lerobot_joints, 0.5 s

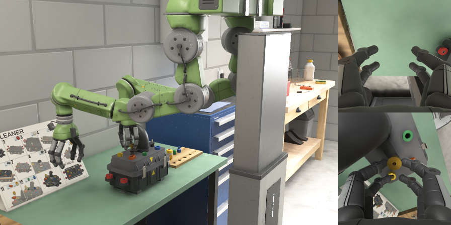R joints -36 -9 66 47 132 131 18, 439 63 973, 0 0 -100, -87 50 0, 22, tips 18 -19 147, 18 19 147, -18 16 146, -18 -15 146. L joints 19 -10 72 39 135 127 -154, 502 340 972, 0 -1 -100, 0 -100 1, 63, tips 19 39 147, 18 -40 147, -18 -40 146, -18 39 147. Torso joints 825. Base. Camera -584 1255 1480, 55 -80 -23, -82 -57 1
{"right_j1.pos": -36.0, "right_j2.pos": -8.7, "right_j3.pos": 66.3, "right_j4.pos": 46.5, "right_j5.pos": 132.2, "right_j6.pos": 131.1, "right_j7.pos": 18.0, "right_grip.pos": 18, "right_thumb_x.pos": 18.4, "right_thumb_y.pos": -19.3, "right_thumb_z.pos": 146.8, "right_index_x.pos": 18.4, "right_index_y.pos": 19.2, "right_index_z.pos": 146.7, "right_middle_x.pos": -18.4, "right_middle_y.pos": 16.0, "right_middle_z.pos": 145.7, "right_ring_x.pos": -18.4, "right_ring_y.pos": -15.1, "right_ring_z.pos": 145.6, "left_j1.pos": 18.9, "left_j2.pos": -9.6, "left_j3.pos": 72.2, "left_j4.pos": 38.9, "left_j5.pos": 135.3, "left_j6.pos": 127.1, "left_j7.pos": -154.1, "left_grip.pos": 50, "left_thumb_x.pos": 18.9, "left_thumb_y.pos": 39.4, "left_thumb_z.pos": 146.7, "left_index_x.pos": 18.4, "left_index_y.pos": -39.6, "left_index_z.pos": 147.1, "left_middle_x.pos": -18.4, "left_middle_y.pos": -39.8, "left_middle_z.pos": 146.2, "left_ring_x.pos": -18.4, "left_ring_y.pos": 39.5, "left_ring_z.pos": 146.6, "t1.pos": 824.9, "forward.pos": 0.0, "left.pos": 0.0, "turn_left.pos": 0.0}

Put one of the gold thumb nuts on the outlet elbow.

{"right_j1.pos": -36.0, "right_j2.pos": -8.8, "right_j3.pos": 66.0, "right_j4.pos": 46.8, "right_j5.pos": 132.5, "right_j6.pos": 130.7, "right_j7.pos": 18.3, "right_grip.pos": 6, "right_thumb_x.pos": 18.3, "right_thumb_y.pos": -17.8, "right_thumb_z.pos": 146.6, "right_index_x.pos": 18.4, "right_index_y.pos": 17.7, "right_index_z.pos": 146.7, "right_middle_x.pos": -18.4, "right_middle_y.pos": 14.0, "right_middle_z.pos": 145.0, "right_ring_x.pos": -18.4, "right_ring_y.pos": -13.0, "right_ring_z.pos": 144.9, "left_j1.pos": 18.9, "left_j2.pos": -9.7, "left_j3.pos": 72.2, "left_j4.pos": 38.9, "left_j5.pos": 135.3, "left_j6.pos": 127.1, "left_j7.pos": -154.1, "left_grip.pos": 50, "left_thumb_x.pos": 18.9, "left_thumb_y.pos": 39.4, "left_thumb_z.pos": 146.7, "left_index_x.pos": 18.4, "left_index_y.pos": -39.5, "left_index_z.pos": 147.1, "left_middle_x.pos": -18.4, "left_middle_y.pos": -40.1, "left_middle_z.pos": 146.2, "left_ring_x.pos": -18.4, "left_ring_y.pos": 39.1, "left_ring_z.pos": 146.6, "t1.pos": 824.9, "forward.pos": -0.1, "left.pos": 0.0, "turn_left.pos": 0.0}
